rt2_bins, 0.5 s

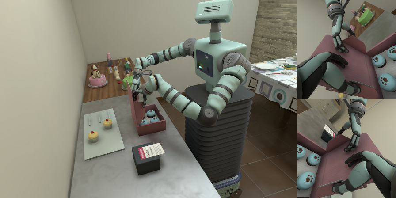R 525 -67 203, 25 10 -96, 46 86 21, 63, tips 14 2 104, 17 77 105, 3 78 105. L 526 58 202, 25 -10 -96, -44 87 -21, 62, tips 13 -2 104, 18 -77 105, 3 -77 105. Base. Camera 672 977 713, -19 -86 -47, -96 26 -9

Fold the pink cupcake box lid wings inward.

0 131 111 134 125 120 168 45 127 125 128 128 129 128 128 128 129 130 145 134 130 120 91 47 128 130 128 128 127 128 128 126 128 128 128 128
